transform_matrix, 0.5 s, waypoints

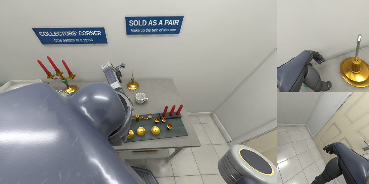R 398 -338 192, 0 0 -100, 100 0 0, 96, tips 15 -12 123, 21 106 124, 4 106 125, -13 107 122, -28 104 102. L 353 749 93, 24 -9 -97, -41 -91 -2, 65, tips 15 -7 124, 24 -86 125, 7 -87 125, -10 -40 66, -21 -39 60. Base. Head 55 46. Camera 79 68 663, 39 57 -72, 82 -57 0
right matrix: 0.000 1.000 -0.003 0.398 1.000 0.000 0.000 -0.338 0.000 -0.003 -1.000 0.192; gripper: 0.096; thumb: 0.015 -0.012 0.123; index: 0.021 0.106 0.124; middle: 0.004 0.106 0.125; ring: -0.013 0.107 0.122; little: -0.028 0.104 0.102
left matrix: 0.880 -0.410 0.239 0.353 -0.401 -0.912 -0.090 0.749 0.255 -0.016 -0.967 0.093; gripper: 0.065; thumb: 0.015 -0.007 0.124; index: 0.024 -0.086 0.125; middle: 0.007 -0.087 0.125; ring: -0.010 -0.040 0.066; little: -0.021 -0.039 0.060
base: 0.000 0.000 0.000
head: 0.963 0.804

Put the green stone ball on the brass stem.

right matrix: 0.000 1.000 -0.002 0.398 1.000 0.000 0.001 -0.338 0.001 -0.002 -1.000 0.192
left matrix: 0.962 -0.271 0.000 0.262 -0.271 -0.962 0.001 0.814 0.000 -0.001 -1.000 0.053; index: 0.024 -0.087 0.125
